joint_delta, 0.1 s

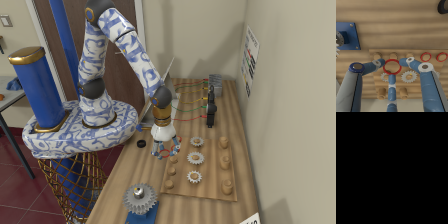R joints 37 21 3 124 -1 35 -85, 367 -208 950, 1 1 -100, 62 78 1, 37, tips 0 -26 146, 24 13 146, -22 13 146. Torso joints 586. Base. Camera 403 -838 1553, -2 84 -55, 100 0 -3

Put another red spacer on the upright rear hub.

R561490493473498535419485t500514495i483490492m517490492 B500500500
